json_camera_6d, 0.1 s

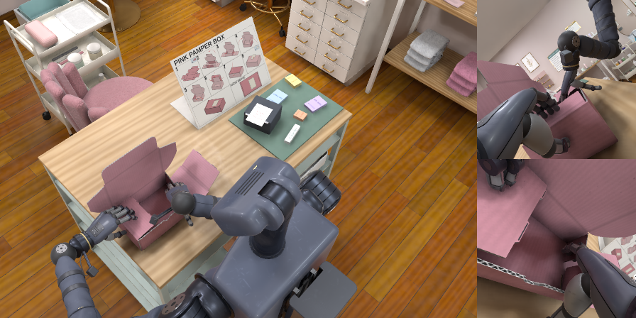R -203 174 1560, 16 53 83, -51 -67 53, 96, tips 13 -33 109, 21 124 111, 7 127 111, -15 123 112, -28 118 91. L -363 217 1459, 47 3 88, -54 80 26, 52, tips 15 -13 124, 21 -79 125, 3 -82 126, -13 -80 122, -28 -82 109. Base. Camera 2233, 3 -59 -81
{"right": {"position": [-0.203, 0.174, 1.560], "rotation": [-0.842, 0.515, -0.161, -0.514, -0.675, 0.530], "gripper": 0.096, "thumb": [0.013, -0.033, 0.109], "index": [0.021, 0.124, 0.111], "middle": [0.007, 0.127, 0.111], "ring": [-0.015, 0.123, 0.112], "little": [-0.028, 0.118, 0.091]}, "left": {"position": [-0.363, 0.217, 1.459], "rotation": [0.700, 0.595, -0.395, -0.537, 0.803, 0.258], "gripper": 0.052, "thumb": [0.015, -0.013, 0.124], "index": [0.021, -0.079, 0.125], "middle": [0.003, -0.082, 0.126], "ring": [-0.013, -0.080, 0.122], "little": [-0.028, -0.082, 0.109]}, "base": [0.000, 0.000, 0.000]}

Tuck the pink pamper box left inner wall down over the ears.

{"right": {"position": [-0.201, 0.180, 1.571], "rotation": [-0.842, 0.521, -0.140, -0.506, -0.672, 0.540], "gripper": 0.096, "thumb": [0.015, -0.030, 0.111], "index": [0.021, 0.124, 0.111], "middle": [0.004, 0.125, 0.112], "ring": [-0.013, 0.122, 0.112], "little": [-0.028, 0.118, 0.092]}, "left": {"position": [-0.363, 0.217, 1.464], "rotation": [0.700, 0.592, -0.400, -0.536, 0.805, 0.253], "gripper": 0.050, "thumb": [0.016, -0.015, 0.125], "index": [0.021, -0.079, 0.125], "middle": [0.003, -0.080, 0.126], "ring": [-0.013, -0.078, 0.122], "little": [-0.028, -0.080, 0.109]}, "base": [0.000, 0.000, 0.000]}
